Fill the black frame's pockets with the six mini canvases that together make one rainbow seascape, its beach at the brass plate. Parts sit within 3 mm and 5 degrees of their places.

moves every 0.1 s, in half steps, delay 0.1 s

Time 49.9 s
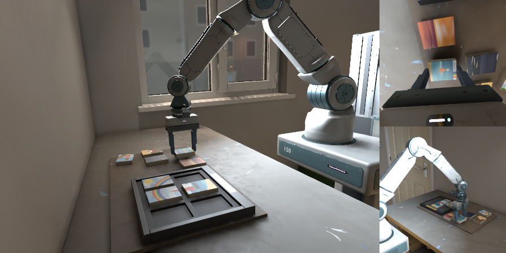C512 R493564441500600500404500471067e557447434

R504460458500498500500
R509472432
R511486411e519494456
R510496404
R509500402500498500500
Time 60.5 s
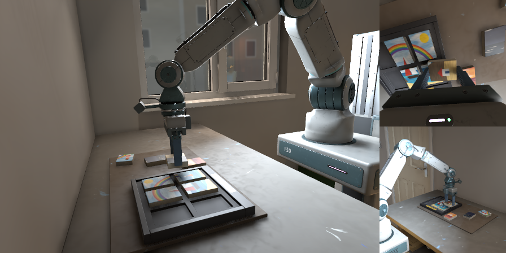C512 R490556397500600500485500599067e566454399

R525500452500542500500
R525500452500540500500
R525500452499540502500
R525498452499542502500
R525498452500542500500
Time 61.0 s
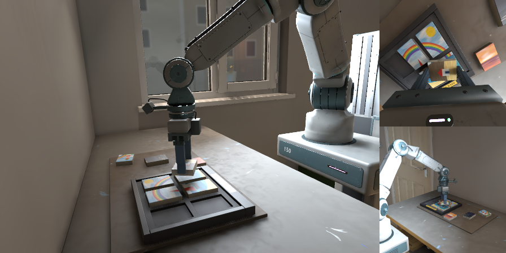C512 R497556384500600500522500598067e572454391

R523500451500542500500
R523500451500542500500e528512464
R525500452500542500500
R525500452500540500500
R524502454500540500500
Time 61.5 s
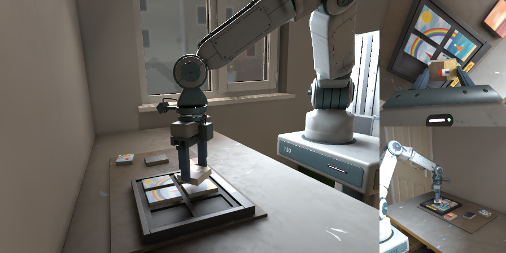C512 R503556372500600500556500583067e579456382

R524504454499542502500
R522506457499542502500
R520508463500542500500
R513510475500542500500
R507512483500540500500
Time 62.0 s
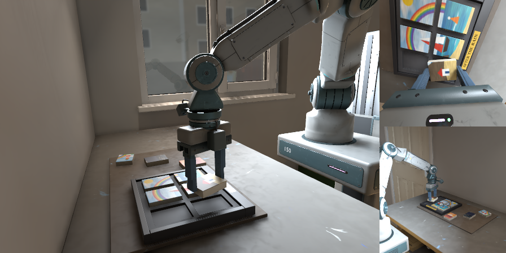C512 R509557360500600500582500557067e586460376

R503510493500532500500
R501510498500524500500
R500510500500514500500
hold
R500504500
